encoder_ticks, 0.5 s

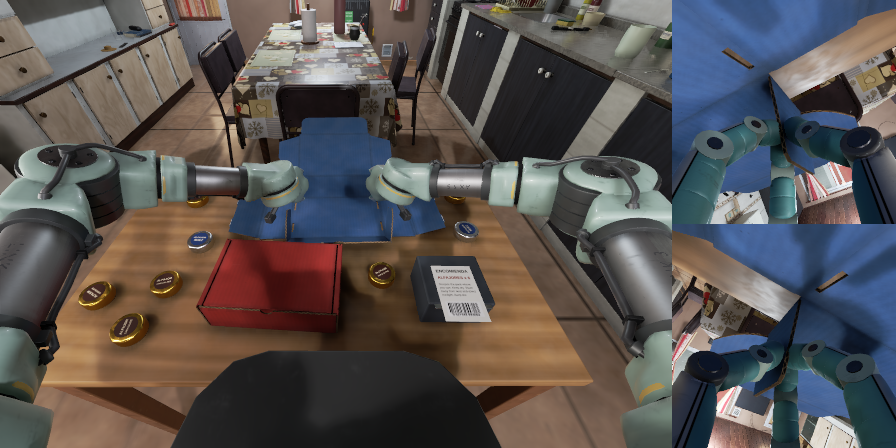R joints 88 25 -106 88 -165 68 158, 718 -117 59, 79 2 -62, -3 100 0, 0, tips 0 -8 146, 4 5 144, -5 5 146. L joints 91 23 -111 89 -165 70 164, 712 115 58, 79 1 -62, -3 100 -1, 0, tips 0 8 145, 4 -4 145, -5 -5 146. Torso joints 259. Base. Head 0 45. Camera 105 0 517, 71 0 -71, 0 -100 0
3053,2336,845,3052,171,2820,3840,0,0,-8,146,4,5,144,-5,5,146,3085,2315,788,3061,172,2839,3917,0,0,8,145,4,-4,145,-5,-5,146,259,0,0,2048,2048,2560

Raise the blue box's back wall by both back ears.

3078,2327,845,3020,328,2819,3746,44,0,23,122,-29,-16,110,29,-17,108,3106,2310,795,3029,332,2825,3821,44,0,-22,122,-29,17,110,29,17,109,259,0,0,2048,2048,2560
